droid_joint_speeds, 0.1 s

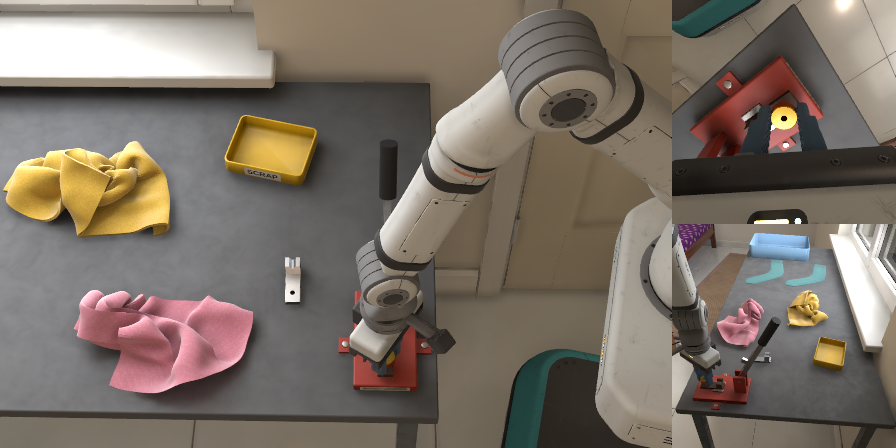R joints -22 37 124 0 20 -138, 457 161 50, 0 0 -100, 34 94 0, 26. Torso joints 460. Camera 325 853 1426, 15 -54 -83, -97 -24 -2

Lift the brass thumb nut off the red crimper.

[0.00, -0.13, 0.01, 0.00, 0.11, 0.07, 1.00, 0.001]
